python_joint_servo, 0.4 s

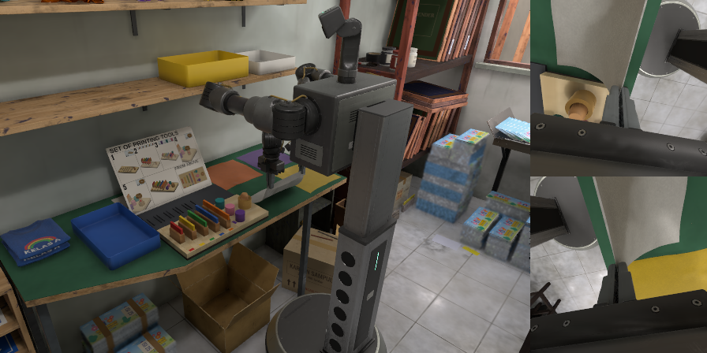R joints 91 7 -118 135 -69 -19 123, 309 -113 128, 0 0 -100, 100 3 0, 3. L joints 91 3 -118 133 -68 -18 -53, 307 91 127, 0 0 -100, -100 -2 0, 2. Torso joints 824. Base. Camera -699 1100 895, 64 -62 -46, -69 -72 2
right.servo_j([1.588, 0.115, -2.068, 2.351, -1.197, -0.325, 2.143])
right.gripper.move(0.003)
left.servo_j([1.585, 0.055, -2.054, 2.315, -1.195, -0.307, -0.922])
left.gripper.move(0.002)
torso.move(0.824)
base.move(0.000, 0.000, 0.000)

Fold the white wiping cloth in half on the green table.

right.servo_j([1.739, 0.111, -1.993, 2.461, -1.186, -0.190, 2.249])
right.gripper.move(0.005)
left.servo_j([1.725, 0.053, -1.958, 2.421, -1.202, -0.167, -0.815])
left.gripper.move(0.000)
torso.move(0.822)
